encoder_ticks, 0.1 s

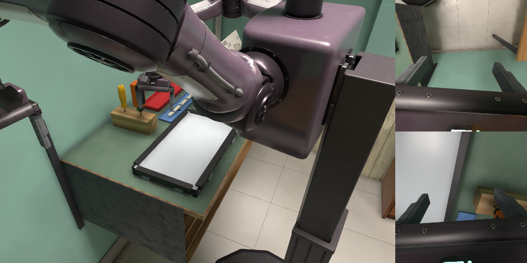R joints 97 16 -109 76 -73 10 34, 546 -56 184, 1 4 -100, 89 46 3, 110. L joints 8 131 -8 102 -83 40 99, 360 498 420, 0 0 -100, 0 100 0, 110. Torso joints 867. Base. Camera -122 623 755, 46 -66 -59, -82 -57 -1
3150,2226,813,2917,1221,2167,2438,110,2142,3537,1960,3208,1106,2503,3170,110,867,0,0,2048

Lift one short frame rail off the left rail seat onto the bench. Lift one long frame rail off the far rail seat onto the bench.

3128,2236,820,2915,1211,2144,2526,110,2142,3537,1960,3208,1106,2502,3170,110,867,0,0,2048
